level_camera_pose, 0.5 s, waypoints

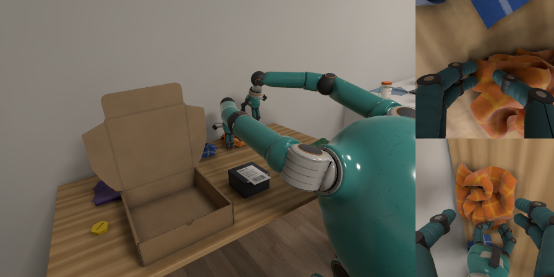R 180 415 1206, -18 93 33, 44 38 -82, 80, tips 0 -49 146, 12 48 147, -12 48 147. L 67 544 1169, -2 99 13, -3 -13 99, 20, tips 0 19 145, 12 -18 146, -12 -17 146. Base. Camera 1362, -3 39 92, 100 9 0
R545604552482593533544538418080t500500500i500500500m500500500 L517636542498599513497487599020t500500500i500500500m500500500 B500500500

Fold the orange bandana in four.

L517637542498599513497487599011t500495500i500503500m500504500
